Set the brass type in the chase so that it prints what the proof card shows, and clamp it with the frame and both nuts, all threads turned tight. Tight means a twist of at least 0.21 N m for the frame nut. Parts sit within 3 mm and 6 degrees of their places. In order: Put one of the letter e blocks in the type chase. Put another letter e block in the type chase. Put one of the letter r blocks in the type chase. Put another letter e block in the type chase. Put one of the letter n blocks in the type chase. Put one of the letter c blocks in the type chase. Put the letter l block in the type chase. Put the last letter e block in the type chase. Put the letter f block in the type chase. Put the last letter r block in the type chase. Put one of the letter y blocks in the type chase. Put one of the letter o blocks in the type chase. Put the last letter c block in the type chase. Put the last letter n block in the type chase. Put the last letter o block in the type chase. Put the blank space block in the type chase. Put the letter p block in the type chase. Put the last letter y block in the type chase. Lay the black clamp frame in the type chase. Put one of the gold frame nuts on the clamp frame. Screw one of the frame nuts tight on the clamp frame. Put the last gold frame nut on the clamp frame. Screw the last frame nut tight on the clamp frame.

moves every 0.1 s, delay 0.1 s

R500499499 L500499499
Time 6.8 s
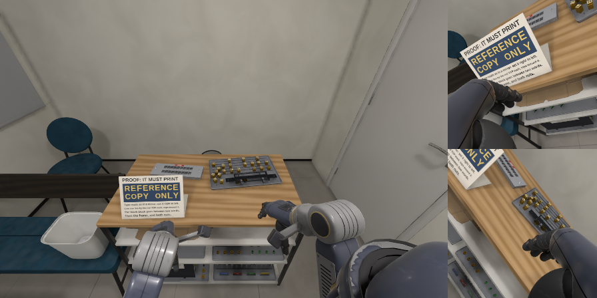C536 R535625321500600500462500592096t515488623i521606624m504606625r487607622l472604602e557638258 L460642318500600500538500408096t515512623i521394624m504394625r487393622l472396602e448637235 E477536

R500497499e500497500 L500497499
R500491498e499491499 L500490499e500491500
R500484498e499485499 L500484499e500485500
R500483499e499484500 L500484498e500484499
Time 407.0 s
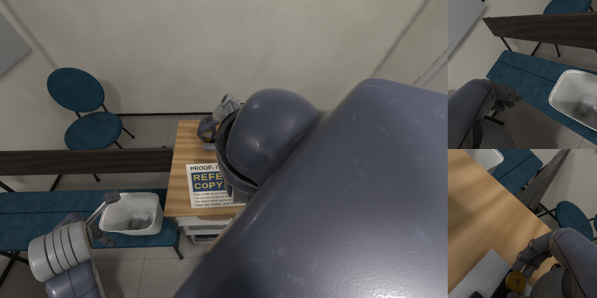C554 R479682399500600500401500488023t515528625i524567625m506566625r490540566l478539559e517613333 L411635276500600500588500453096t515512623i521394624m504394625r487393622l472396602e455630204 E438554

Rt500505498i499499499m500499499r500500499
Rt501510498i499497499m500497499r500500497l501500497
Rt501511498i499495499m500496499
R500499499500511500500m500496499r500500497
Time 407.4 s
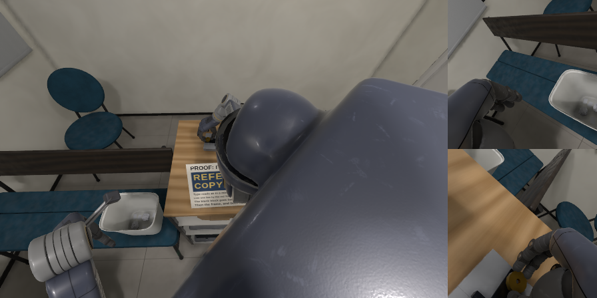C554 R479682399500600500401500488021t515530624i523567625m506566625r490540564l479539557e517613333 L411635276500600500588500453096t515512623i521394624m504394625r487393622l472396602e455630205 E438554

R500499498500529500500t501510497i500494499m500495498r500500497l501500498
R500499498500542500500l500501498e506531455
R500499499500548500500r500500497l500500498
R499499499500550500500l500500498
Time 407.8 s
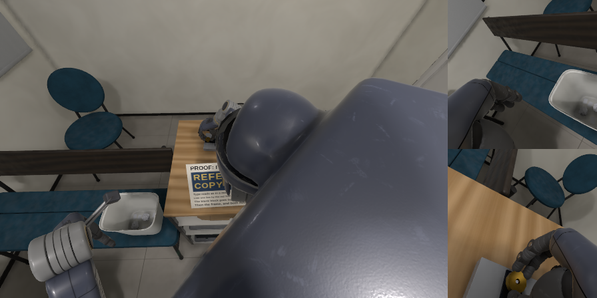C554 R479682399500600499410501543021t515530624i524566625m507565625r490540560l479540554e518624316 L411635276500600500588500453096t515512623i521394624m504394625r487393622l472396602e455630205 E438554

R499499499501549500500t502511497r500501497l500501498
R499499500501548500500e483511467
R499499500501546500500e477507475
R500499500501544499500i499496499r499501499l500501499e475504483
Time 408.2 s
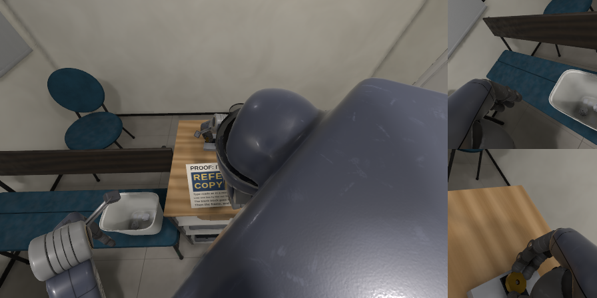C554 R479683399499600499454501589021t514529624i524565625m507565624r490541558l479541552e514630304 L411635277500600500588500453096t515512623i521394624m504394625r487393622l472396602e455630205 E438554

R500499500500542499500
R500499500500541499500
R500499501500543499500m500497499r500501499l500500499
R500499501500547499500
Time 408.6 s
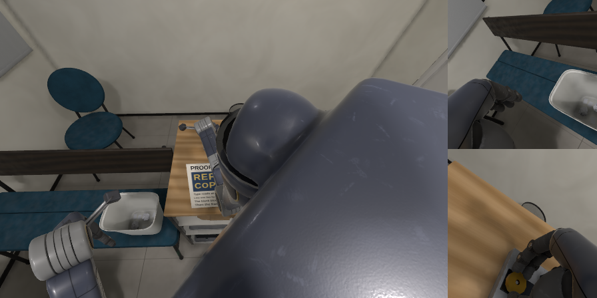C554 R479682399499600499517501599021t514529624i524565625m507564624r490542557l478542552e506630299 L411635277500600500588500453096t515512623i521394624m504394625r487393622l472396602e455630205 E438554

R501499501500550499500
R501499501500550499500
R501499501500550499500
R501499501500548499500
